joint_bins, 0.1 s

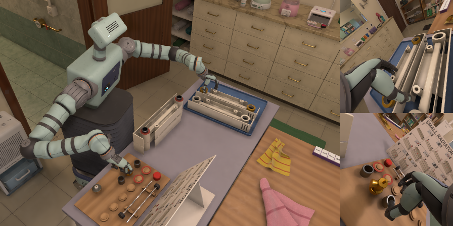R joints -13 74 31 129 89 -84 55, 406 -426 908, 0 0 -100, 100 -5 0, 28, tips 13 11 91, 13 68 91, 5 37 63. L joints 74 49 -39 94 88 -134 141, 629 228 965, 12 -14 -98, -67 -74 2, 66, tips 13 0 104, 18 -79 105, 3 -78 106. Torso joints 182. Base. Camera 821 -1034 1968, -23 68 -69, 93 36 4

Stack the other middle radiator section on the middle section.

128 126 128 126 127 129 127 89 128 128 128 128 128 128 128 128 128 134 119 124 112 126 125 141 208 128 128 128 128 128 128 128 128 128 128 128 128 128
